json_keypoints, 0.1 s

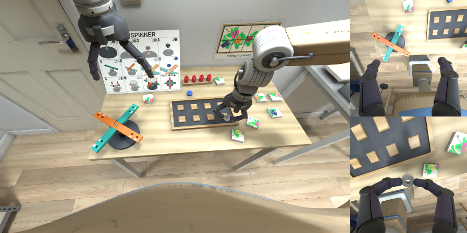R 371 -240 106, 1 0 -100, -32 -95 0, 21, tips 0 -21 130, 0 17 130. L 393 118 338, 0 0 -100, 0 -100 0, 126, tips 0 75 146, 0 -74 147. Base. Camera 90 -6 587, 54 -3 -84, -6 -100 0
{"right": {"points": [369.7, -240.0, 226.0, 377.3, -220.6, 106.1, 364.0, -259.4, 106.0], "thumb": [0.0, -20.5, 129.6], "index": [0.0, 17.1, 130.2]}, "left": {"points": [393.1, 117.3, 457.6, 392.9, 44.6, 337.4, 392.9, 190.7, 337.8], "thumb": [0.0, 74.6, 146.0], "index": [0.0, -74.0, 146.6]}, "base": [0.0, 0.0, 0.000]}

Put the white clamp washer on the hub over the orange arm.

{"right": {"points": [371.3, -174.6, 240.6, 374.5, -161.9, 120.6, 367.6, -187.0, 120.6], "thumb": [0.0, -15.5, 127.6], "index": [0.0, 9.0, 126.9]}, "left": {"points": [392.9, 117.5, 457.6, 392.7, 44.8, 337.3, 392.7, 190.9, 337.8]}}
